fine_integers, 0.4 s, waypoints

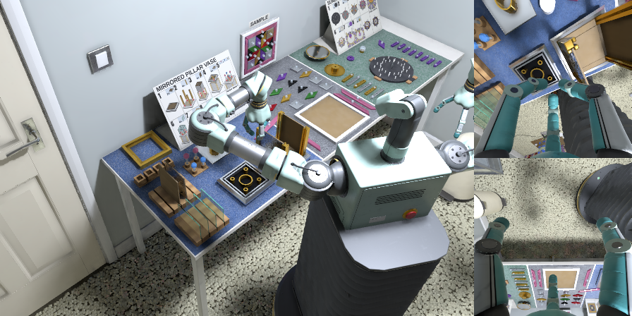R 303 -452 254, 0 0 -100, 0 100 0, 142, tips 0 -82 147, 71 41 147, -71 41 147. L 446 279 194, 3 -3 -100, 56 -83 4, 22, tips 0 19 146, 16 -9 147, -17 -9 147. Base. Camera -705 610 1329, 67 -15 -73, -21 -98 1
30337,-45181,25416,-3,-31400,-14,14210,0,-8185,14667,7071,4081,14674,-7074,4082,14672,44584,27899,19359,29706,9044,364,2168,0,1881,14619,1623,-931,14680,-1661,-922,14657,0,0,0

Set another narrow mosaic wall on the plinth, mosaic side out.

30349,-45101,25452,-2,-31398,9,14210,0,-8180,14669,7068,4079,14675,-7068,4079,14675,41631,44424,18571,30007,8629,210,2103,0,1864,14613,1596,-914,14641,-1588,-920,14628,4,-11,-2
